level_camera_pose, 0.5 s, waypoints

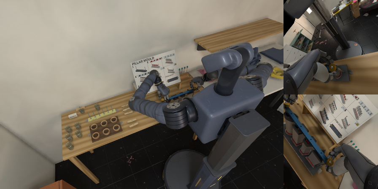R 377 945 941, 1 100 0, -68 1 73, 21, tips 15 28 124, 24 63 125, 6 66 125, -10 41 64, -21 39 58. L 95 943 830, 0 100 0, -69 0 73, 31, tips 16 -24 124, 24 -69 125, 7 -70 125, -10 -40 66, -22 -39 59. Base. Camera 1097, -6 72 69, 100 8 0
R594736485501600500432501573021t500500500i500500500m500500500r500500500l500500500 L524736457500600500431500573031t500500500i500500500m500500500r500500500l500500500 B500500500

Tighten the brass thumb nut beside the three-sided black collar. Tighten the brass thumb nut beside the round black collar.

R594736485500600500467500594005t502523493i498489497m499488495r500500494l501500496 Lr500500499
